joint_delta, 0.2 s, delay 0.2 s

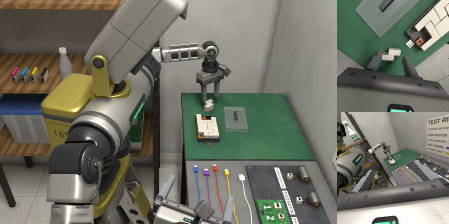R joints 16 48 23 118 -46 89 -31, 319 -226 342, 4 98 -17, 99 -6 -12, 110. L joints -48 55 55 100 -105 92 -60, 229 564 38, 10 -10 -99, -66 -75 1, 55. Torso joints 436. Base. Camera 375 -684 880, -21 77 -60, 96 26 1

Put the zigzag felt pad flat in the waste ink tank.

R501501500500500500501500 L500529456474441496583500 B500500500
